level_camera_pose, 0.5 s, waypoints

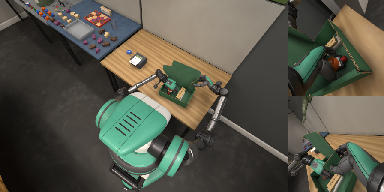R 349 936 633, -89 42 20, 20 -4 98, 38, tips 15 19 124, 21 72 126, 4 73 125, -12 70 122, -27 72 109. L 190 1106 664, 13 98 17, -85 2 53, 66, tips 15 -7 124, 24 -87 125, 7 -87 125, -10 -40 66, -22 -39 60. Base. Camera 1124, -3 88 48, 100 4 0
R587734408411542520520496598038t500500500i500500500m500500500r500500500l500500500 L547777416513598517415502553066t500500500i500500500m500500500r500500500l500500500 B500500500

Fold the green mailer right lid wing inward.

R587735410412541525526496596017t500509499i500494499m500497500r500496500l500496500 L547781416511598517416500554069t503499500i503493500l501500500
